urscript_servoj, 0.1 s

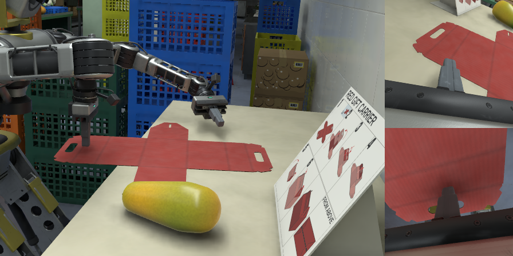R joints 99 6 -102 125 -88 76 -69, 232 21 828, 0 0 -100, 10 -99 0, 0. L joints 76 56 -95 67 -12 46 -96, 593 251 856, 45 -82 -35, -87 -48 0, 0. Torso joints 308. Base. Camera 690 -1240 1266, -12 95 -28, 99 14 5
servoj([1.7322, 0.1114, -1.7782, 2.1827, -1.5435, 1.3224, -1.1958]) # right
rq_move(255) # right
servoj([1.3330, 0.9794, -1.6574, 1.1773, -0.2116, 0.8108, -1.6698]) # left
rq_move(255) # left
set_torso([0.308])
set_base([0.000, 0.000, 0.0000])

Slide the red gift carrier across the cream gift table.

servoj([1.6866, 0.1151, -1.8443, 2.1782, -1.6207, 1.2908, -1.2151]) # right
rq_move(254) # right
servoj([1.2742, 0.9499, -1.6340, 1.1467, -0.1935, 0.7947, -1.7182]) # left
set_base([0.000, 0.000, -0.0003])
